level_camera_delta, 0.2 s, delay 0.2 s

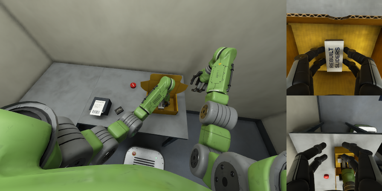R 358 574 430, -14 99 1, -10 0 -100, 40, tips 19 -28 147, 18 28 147, -18 28 147, -18 -28 147. L 140 733 381, 1 100 1, -100 1 9, 46, tips 19 30 147, 18 -31 147, -18 -30 147, -18 32 146. Base. Head 10 58. Camera 751, 0 85 53, 100 0 0

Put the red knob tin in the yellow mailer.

R500500500500500500501t500500500i500499500m500500500r500500500 L500497500500500500505t500503500i500498500m500496500r500502500 E499500
